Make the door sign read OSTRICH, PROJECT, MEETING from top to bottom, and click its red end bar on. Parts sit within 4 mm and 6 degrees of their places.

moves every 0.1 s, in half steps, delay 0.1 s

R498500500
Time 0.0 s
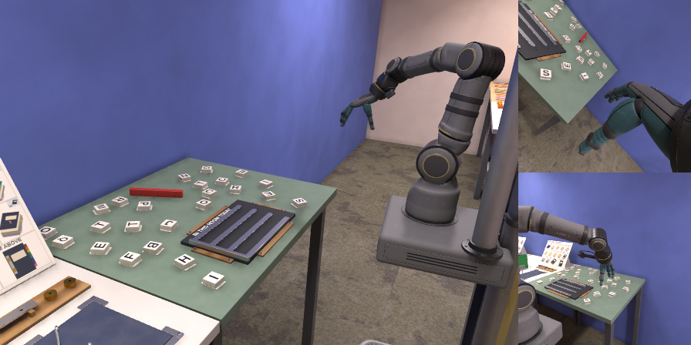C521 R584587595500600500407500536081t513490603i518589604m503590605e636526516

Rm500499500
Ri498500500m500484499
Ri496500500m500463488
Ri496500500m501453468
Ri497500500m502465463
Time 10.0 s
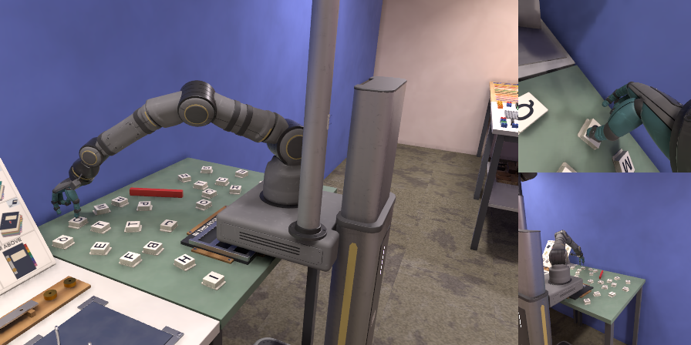C521 R372637516499600500405499530031t513510605i513569606m505536563e465551500

R516512515
hold
hold
hold
R503510503
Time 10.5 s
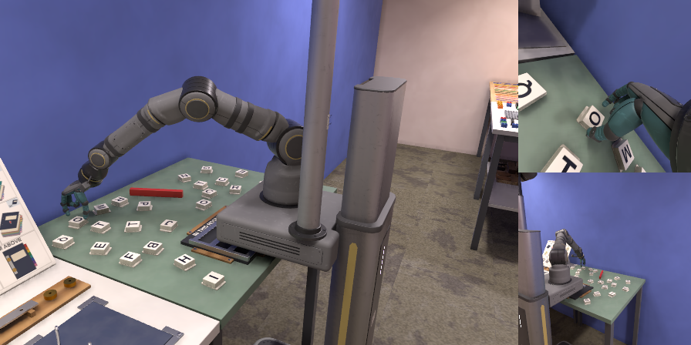C521 R374639518500600501405500530031t513510605i513569606m505536563e465551501

R505522505498502500500t500503500i500497500
R505528505t500505500i500495500
R503522503
R500514502t500505500i500495500
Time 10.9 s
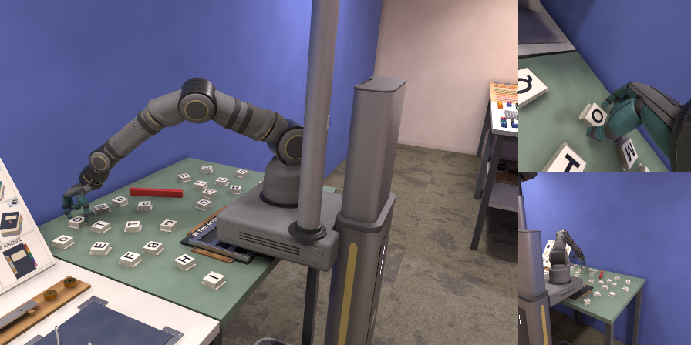C521 R374642519500600500405500531026t513513605i513566606m505536563e464552501

R500508500t500504500i500495500
Rt500503499i500496499m500500499
R500498500t501516496i502484496m500500498
R500480502t502528491i503473490m500500497
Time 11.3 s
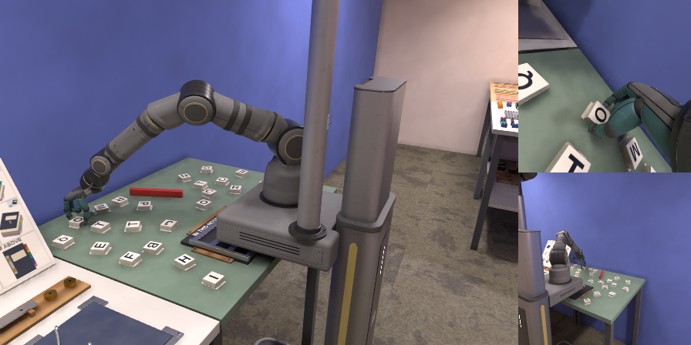C521 R374644518500600500405500531020t513516604i513562605m505536562e464553501

R503462503500502500500t503531489i504470488m500500497
R520450514500512500500i504471489m500500497
R539452528500524500500t502526492i504475492m500500497
R571460554500544500500t501521494i502479494
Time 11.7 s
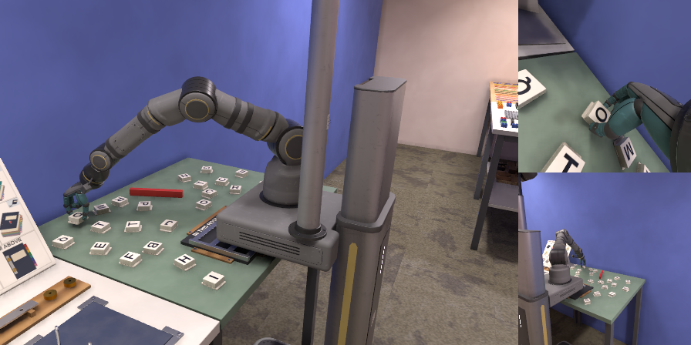C521 R376638519500600500406500534017t513518604i516560605m505537559e467548499

R596466571500560500500t502517496i500482495m500500497
R615478583500570498500t502513497i502486497
R620486586500574498500t502509498i501490498m500500498
R620496588500576498500t501507499i500493499m500500498
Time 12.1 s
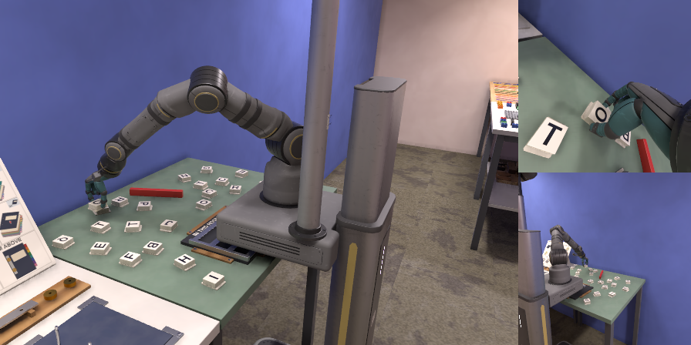C521 R389633529500600499419500558018t513518604i513561605m505537556e473543492

R620498588502576500500t500505499i500494499m500501498
R623500589502576500500t500508499i500491499e519522449
R623498589502576500500t500512498i501488498
R620498588502576498500t501514497i502486497
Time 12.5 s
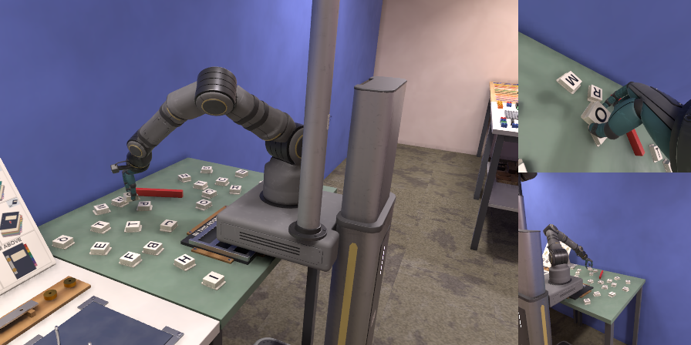C521 R409633543499600499451500587020t513517604i512561605m505537553e478543484

R620498588502576498500t501512498i502489498
R620500588502576498500t500509498i501492498
R623500589500576500500t501507499i501493499
R621500590500576500500t500506499i500494499
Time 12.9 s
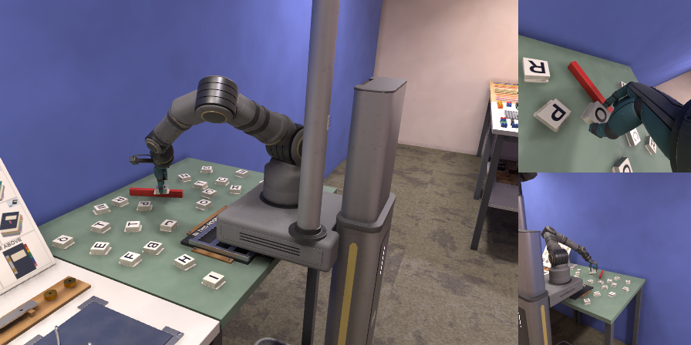C521 R429633558499600499493501600019t513517604i513561605m505538553e478547480

R615500585500572500500t501507499i501493499m500500501
R595502569502560498500t500508499i501492498
R569502550502542498500m501500500
R539502528500524498500m500500499
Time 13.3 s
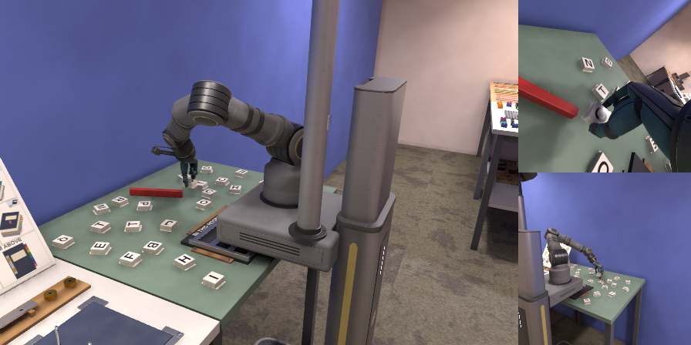C521 R450633573499600500538501593020t513517604i513561605m505538554e472551485

Rt501511498i501490498
Rt501514497i501487497
hold
hold
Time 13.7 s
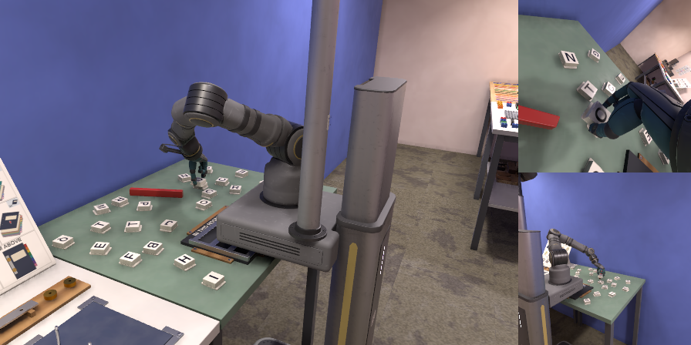C521 R453633575499600499544501590019t513517604i512561605m505538553e471551486

hold
hold
R500500500t500512498i502488498
hold
hold
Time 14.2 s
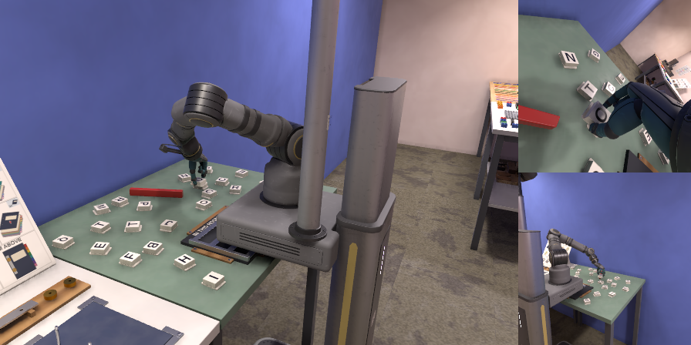C521 R453633575499600500544501590019t512517604i512561605m505538553e471551486

Rt501510498i502490498 B497500500
Rt501508499i501492499 B487500500
Rt501506499i501494499 B472499500
Rm500500501 B457499501
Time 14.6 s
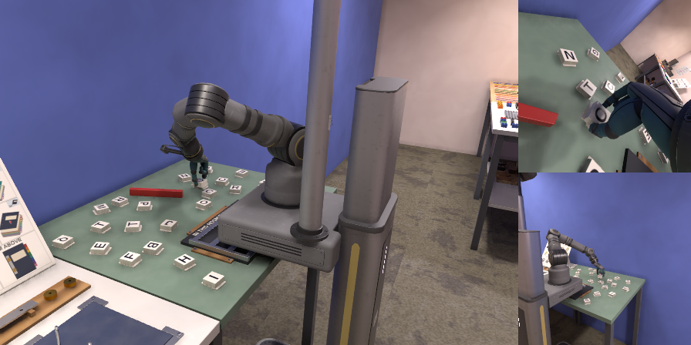C521 R457634573500600499544501590020t513517605i513561605m505538553e475551484

Rt500505499i500495499 B445499501
Rm500500502 B438499501
Rt500506499i500494499 B435499500
Rt501509498i501491498 B436499500
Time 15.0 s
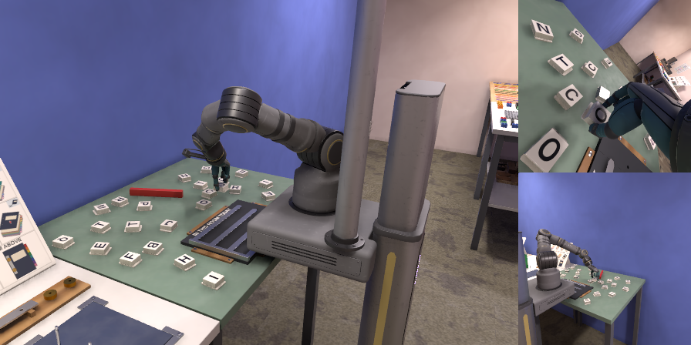C521 R475633564500600500544501590020t513517604i513561605m505537554e491551477

Rt501511498i502490498m500500499 B442499501
Rm500500498 B451499501
Rt501512498i501488498 B464499501
Rt501513497i501487497 B479500500
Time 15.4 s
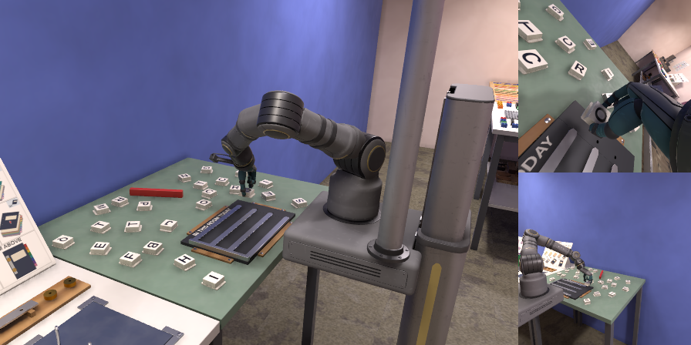C521 R497633554499600500544501590019t513517604i513561605m505538553e515551465

hold
Rt501512498i501488497
Rt501511498i501489498
Rt501510498i501490498
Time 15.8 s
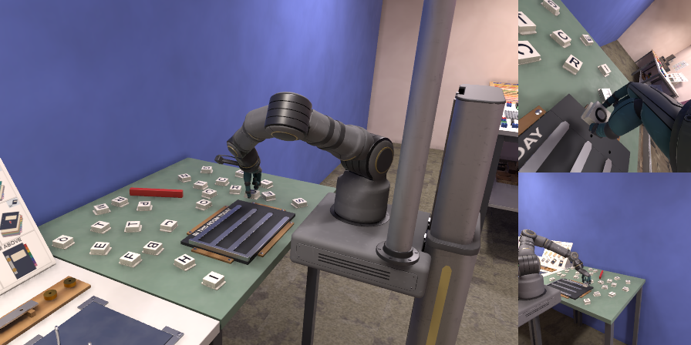C521 R498633554500600500544501590019t513517604i513560605m505537553e517551464

Rt501509498i501491498
Rt501508499i501492499
hold
Rt500509499
Rt500508499
Rt500506499i501494499
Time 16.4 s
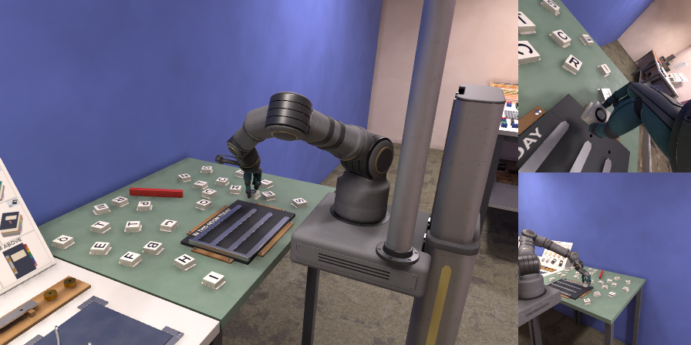C521 R498633554500600500544501590020t513517604i513561606m505537553e517551464

Rt500504499i500495499m500500501
Rt500503499i500496499m500500502
R500504502i500497499m500499503
R501524504t500506499i501495499m500499503
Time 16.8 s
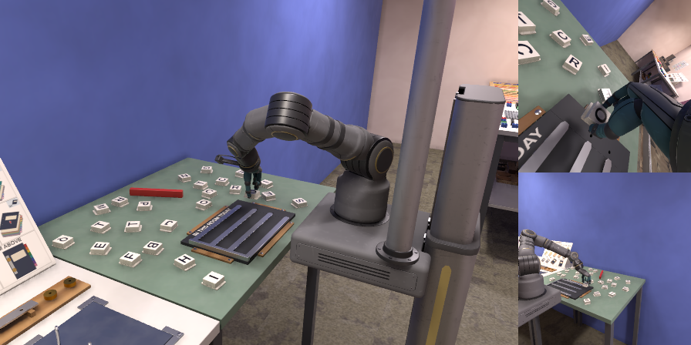C521 R498633554500600500544501590021t513516604i512561605m505537554e517551464

R499544504m500500501
R498550502500502500500t500502500i500498500m500501499
R498540498t500499500i500501500m500501498
R496520493t500498500i500501500
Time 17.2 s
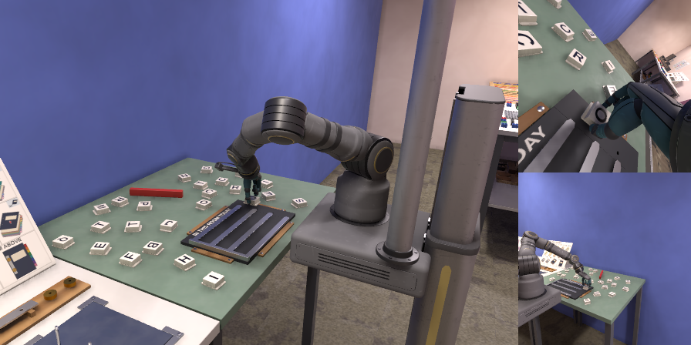C521 R498640554500600500544501590021t512516604i513562605m505537556e515554466

R493508487t500497500i500502500
R487500478t500497500i500502500
R483498469t500494500i500507500m500499501
R482498465t500496500i500506500m500499504
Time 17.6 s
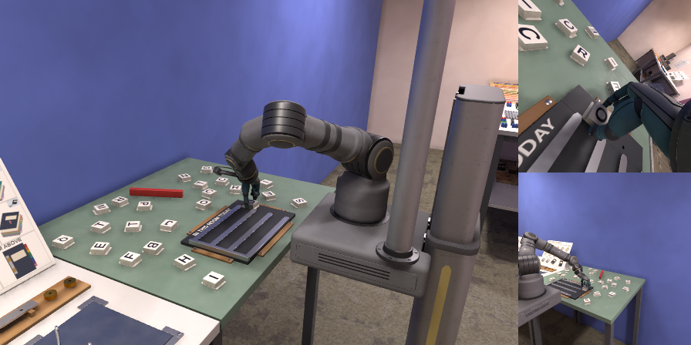C521 R496642550499600500544500590027t512512604i513565605m505537555e515556463

R481498461m500500505
R481500463m500500505
R482500465m500500504
R486500476
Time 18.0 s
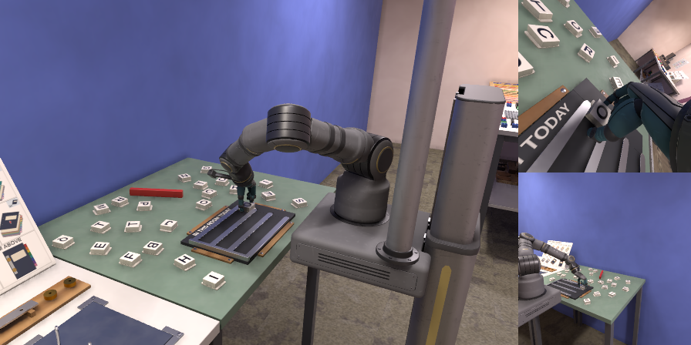C521 R493641545499600500544500590031t512510604i513569605m505537560e517556460

hold
Rm500500501
hold
hold
R500480500
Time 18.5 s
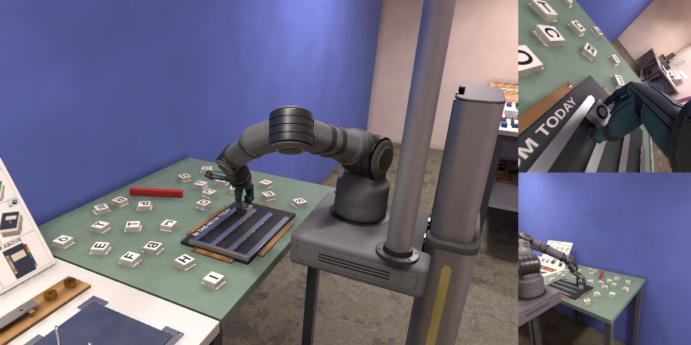C521 R492641542500600500545501590031t512509604i513569605m505537562e518557458

R496462501500498500500
R478454503502494502500
R452462505503488505500
R412476510504478509500
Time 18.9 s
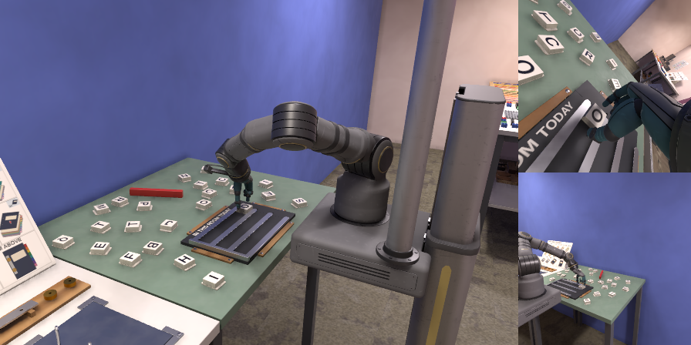C521 R489635542499600501542500591031t512509604i513569605m505537562e519554458

R378488513505472515500
R356496514506466517500
R349500513507464521500
R347500514505464521500
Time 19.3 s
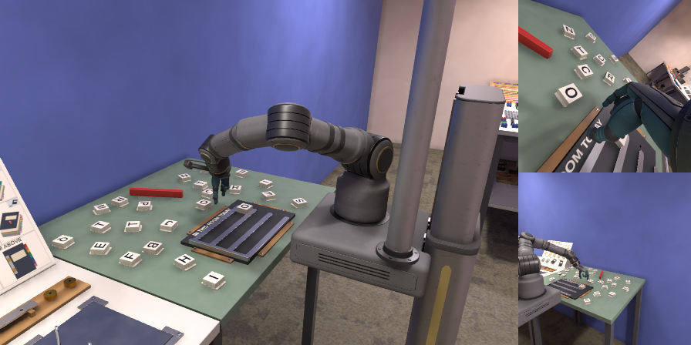C521 R470634544491600503528500596031t512509604i513569605m505537562e517556461

R348500516503464522500e465530547
R348502516503464522500
R348504516501462522500
R348512516501462522500
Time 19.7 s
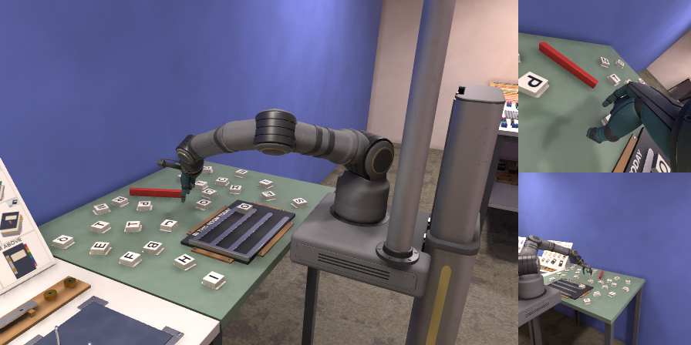C521 R441634546478598501504500600031t512509604i513569605m505537562e509563471

R354518516499464523500
R380528513498470519500
R414530511499478515500
R452522507
